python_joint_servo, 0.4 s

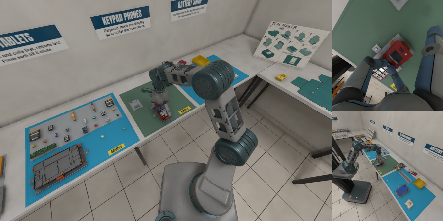R joints 24 -73 33 90 0 57 99, 497 258 54, 0 0 -100, 64 -77 0, 5, tips 0 -12 157, 120 0 141, 0 12 157, -120 0 142. Torso joints 579. Base. Camera 13 171 692, 59 6 -81, 11 -99 0
arm.servo_j([0.426, -1.279, 0.578, 1.566, 0.003, 0.997, 1.724])
arm.gripper.move(0.005)
arm.move_thumb(0.000, -0.012, 0.157)
arm.move_index(0.120, 0.000, 0.141)
arm.move_middle(0.000, 0.012, 0.157)
arm.move_ring(-0.120, 0.000, 0.142)
torso.move(0.579)
base.move(0.000, 0.000, 0.000)

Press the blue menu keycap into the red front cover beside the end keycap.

arm.servo_j([0.427, -1.279, 0.575, 1.567, 0.002, 1.000, 1.724])
arm.gripper.move(0.007)
arm.move_thumb(0.000, -0.012, 0.158)
arm.move_index(0.123, 0.000, 0.138)
arm.move_middle(0.000, 0.014, 0.158)
arm.move_ring(-0.124, 0.000, 0.138)
